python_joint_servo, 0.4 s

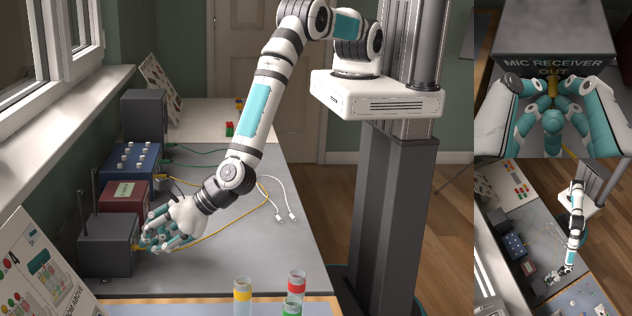R joints -46 71 76 89 -36 96, 666 413 784, 74 -9 -66, -60 -53 -60, 22, tips 0 -26 147, 23 -8 147, 7 5 145, 12 -17 93, -7 -5 146. Torso joints 721. Base. Camera 625 1408 1357, -14 -93 -35, -99 15 1
arm.servo_j([-0.800, 1.234, 1.324, 1.545, -0.634, 1.679])
arm.gripper.move(0.022)
arm.move_thumb(0.000, -0.026, 0.147)
arm.move_index(0.023, -0.008, 0.147)
arm.move_middle(0.007, 0.005, 0.145)
arm.move_ring(0.012, -0.017, 0.093)
arm.move_little(-0.007, -0.005, 0.146)
torso.move(0.721)
base.move(0.000, 0.000, 0.000)

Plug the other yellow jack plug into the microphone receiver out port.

arm.servo_j([-0.806, 1.230, 1.335, 1.526, -0.644, 1.707])
arm.gripper.move(0.017)
arm.move_index(0.023, -0.007, 0.147)
arm.move_middle(-0.002, 0.004, 0.143)
arm.move_little(-0.002, 0.003, 0.143)
base.move(0.000, 0.000, -0.001)
